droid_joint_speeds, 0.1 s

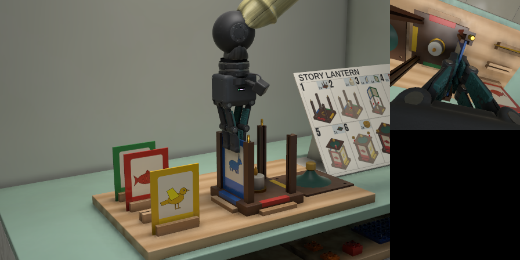R joints 143 7 37 105 -34 -52 73, 677 31 161, 0 1 -100, 38 92 1, 2. Torso joints 499. Camera 73 886 430, 62 -75 -22, -77 -63 -3

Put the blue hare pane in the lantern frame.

[0.00, 0.00, 0.00, 0.00, 0.00, 0.00, 0.00, 0.84, 0.000]
